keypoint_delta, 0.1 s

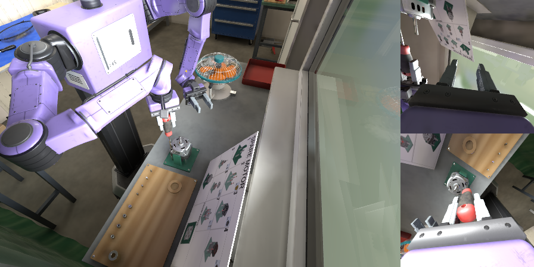R -114 529 495, 0 100 0, -92 0 -38, 33. L 23 581 643, 44 6 -90, 90 1 44, 46. Base. Camera 755, 1 76 65, 100 -1 0

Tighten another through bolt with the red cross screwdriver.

R502500500469501474528500525 L500500500 B500500500
